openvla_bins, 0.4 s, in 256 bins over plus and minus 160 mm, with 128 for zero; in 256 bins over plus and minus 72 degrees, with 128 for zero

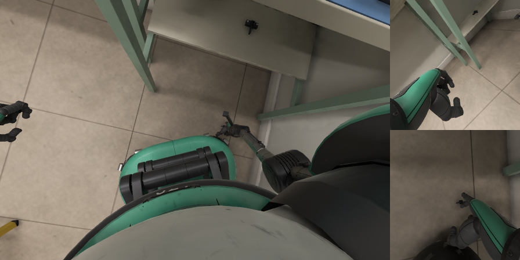R 142 15 911, -60 38 70, 54 -46 71, 90, tips 17 28 107, 27 145 96, 4 120 123, -9 40 66, -21 39 60. L -460 -18 406, -13 2 99, -45 89 -8, 16, tips 17 -25 106, 17 -69 108, 7 -44 74, -10 -40 66, -21 -39 59. Base. Head -15 59. Camera 943, 13 -2 -99

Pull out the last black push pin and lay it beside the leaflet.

128 128 131 128 128 128 238 128 128 128 128 128 128 128 128 128 128 128 128 128 128 128 128 128 128 128 128 128 41 128 128 128 128 128 128 128 128 128 128 128 128 128 128 128 128 128 128 128 128
